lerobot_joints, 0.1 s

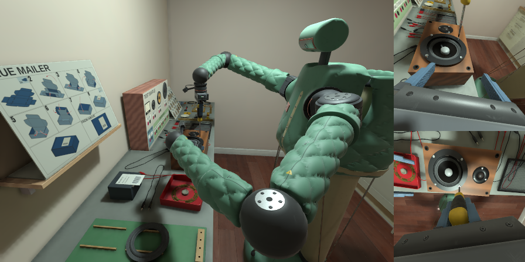R joints 111 40 -103 122 -77 82 -119, 621 -81 1110, -1 0 -100, 31 -95 0, 29. L joints 74 58 -87 116 -51 48 -67, 640 103 984, -18 -83 -53, -98 22 0, 110. Torso joints 691. Base. Camera 495 952 1443, 13 -91 -40, -99 -14 1
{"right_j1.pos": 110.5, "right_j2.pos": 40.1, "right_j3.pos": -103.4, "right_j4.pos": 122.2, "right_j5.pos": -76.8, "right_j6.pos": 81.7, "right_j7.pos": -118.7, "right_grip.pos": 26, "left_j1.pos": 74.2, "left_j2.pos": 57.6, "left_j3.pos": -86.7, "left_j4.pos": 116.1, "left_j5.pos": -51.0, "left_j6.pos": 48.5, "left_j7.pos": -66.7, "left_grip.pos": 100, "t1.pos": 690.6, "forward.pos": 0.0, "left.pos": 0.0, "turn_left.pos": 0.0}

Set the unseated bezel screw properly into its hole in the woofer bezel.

{"right_j1.pos": 109.3, "right_j2.pos": 40.2, "right_j3.pos": -102.7, "right_j4.pos": 122.2, "right_j5.pos": -77.7, "right_j6.pos": 82.2, "right_j7.pos": -127.6, "right_grip.pos": 17, "left_j1.pos": 74.2, "left_j2.pos": 57.6, "left_j3.pos": -86.7, "left_j4.pos": 116.1, "left_j5.pos": -51.0, "left_j6.pos": 48.5, "left_j7.pos": -66.7, "left_grip.pos": 100, "t1.pos": 690.6, "forward.pos": 0.0, "left.pos": 0.0, "turn_left.pos": 0.0}
